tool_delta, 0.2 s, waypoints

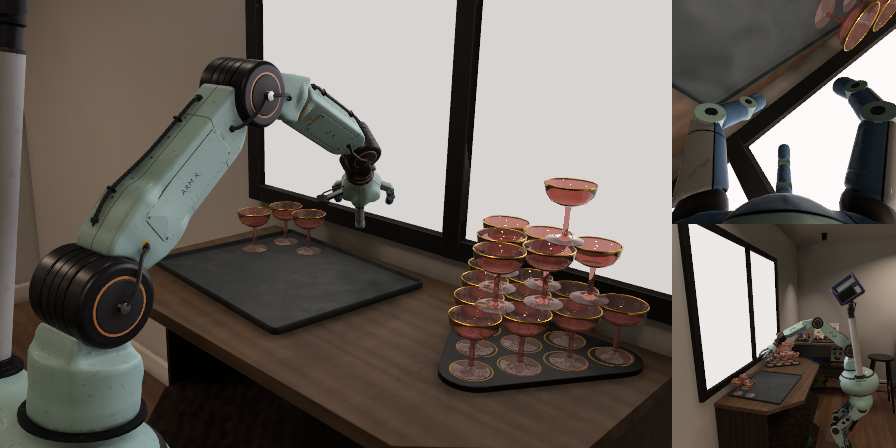R 68 400 1496, 8 71 70, 9 -70 71, 95, tips 0 -32 147, 58 33 147, -58 33 147. Base. Camera 581, 0 28 96, 100 -2 0

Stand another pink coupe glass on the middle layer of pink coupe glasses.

R524511522499502498501t500500500i500500500m500500500 B500500500
